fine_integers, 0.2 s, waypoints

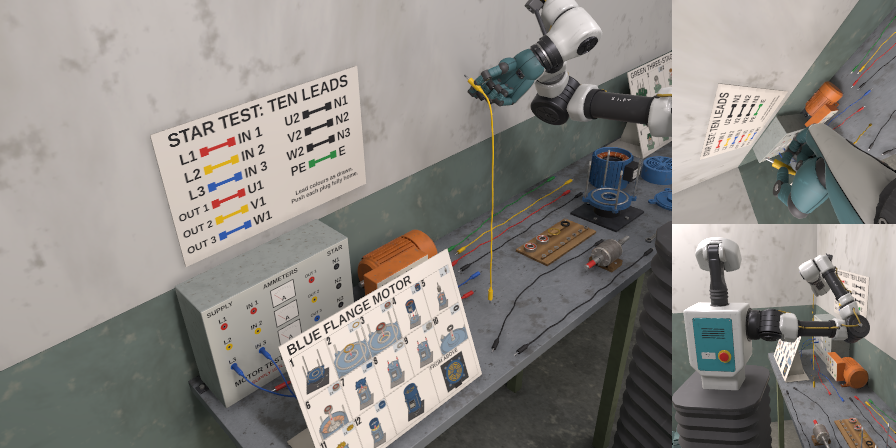R 435 -360 580, 99 15 -5, 6 -62 -78, 0, tips 18 37 106, 19 55 108, 7 45 63, -10 43 56, -22 41 51. Base. Camera 1058 663 1004, -25 -82 -52, -93 34 -9
43529,-36009,57990,-17474,6841,-15477,0,1821,3684,10633,1904,5532,10795,651,4514,6253,-986,4333,5568,-2160,4140,5073,0,0,0

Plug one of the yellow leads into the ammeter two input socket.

43512,-36016,57994,-17476,6843,-15474,0,1932,5490,9610,2291,3542,9098,653,4438,6320,-1007,4273,5583,-2103,4099,5110,4,1,-1
